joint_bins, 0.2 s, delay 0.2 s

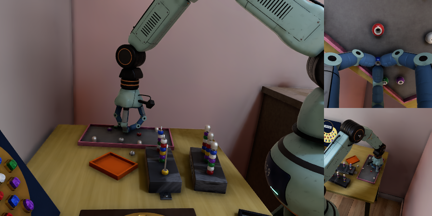R joints 16 42 93 3 38 -48, 502 -148 829, -1 0 -100, 87 49 -1, 10, tips 0 -13 132, 11 6 132, -11 6 132. Torso joints 271. Base. Camera 344 601 1150, 6 -95 -29, -99 -9 9

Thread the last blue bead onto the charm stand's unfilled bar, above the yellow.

126 120 134 127 130 127 14 128 128 128 128 128 128 128 128 128 128 128 128 128
